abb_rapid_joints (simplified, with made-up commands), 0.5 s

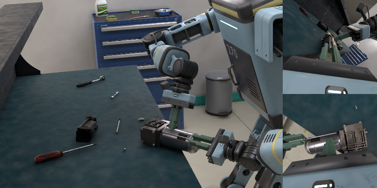R joints 90 10 -98 113 -134 75 62, 373 83 86, 32 30 -90, 71 -70 2, 0. L joints 15 65 -61 120 -122 -35 3, 318 178 67, 70 -71 1, -63 -61 49, 15. Torso joints 467. Base. Camera 655 1385 697, -13 -93 -34, -99 15 -5
T_ROB_R: MoveAbsJ [90.0,10.5,-97.6,112.9,-134.4,75.2,62.0], v10, fine, tool0;
T_ROB_R: g_MoveTo 0.0;
T_ROB_L: MoveAbsJ [15.0,65.3,-60.7,119.6,-121.9,-35.4,2.7], v10, fine, tool0;
T_ROB_L: g_MoveTo 14.5;
Set_torso [467.5];
Set_base [0.0,0.0,0.0];

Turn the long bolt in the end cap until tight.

T_ROB_R: MoveAbsJ [89.4,10.3,-98.3,111.7,-134.5,74.6,61.6], v20, fine, tool0;
T_ROB_L: MoveAbsJ [20.6,66.3,-67.1,119.0,-119.3,-37.5,40.3], v60, fine, tool0;
T_ROB_L: g_MoveTo 0.0;
Set_base [0.0,-0.1,0.0];
